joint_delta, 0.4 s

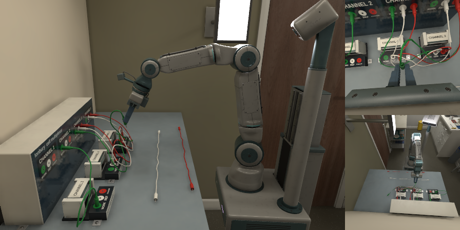R joints 11 4 17 99 -2 52 3, 565 45 205, 43 4 -90, 7 -100 -1, 11. Torso joints 369. Base. Camera 344 945 530, 4 -95 -32, -100 -5 2

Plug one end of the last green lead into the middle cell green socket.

R366548518557240383929489 B500500500
